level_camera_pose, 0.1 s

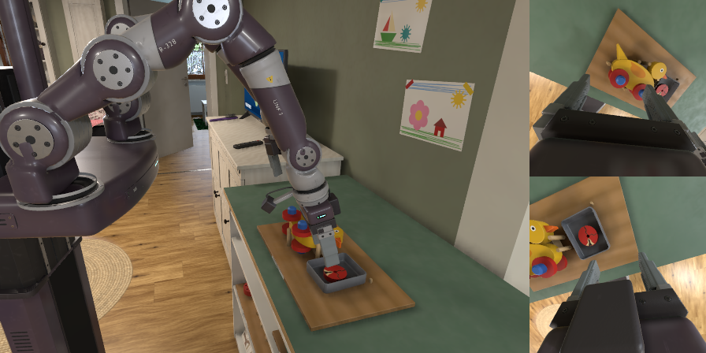R 129 385 579, 28 96 4, 14 0 -99, 72. L 73 337 896, 26 97 1, 60 -15 -79, 94. Base. Camera 545, 0 36 93, 100 0 0
R532596395528596504514500401072 L518584474526597501560485421094 B500500500

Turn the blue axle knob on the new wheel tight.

done
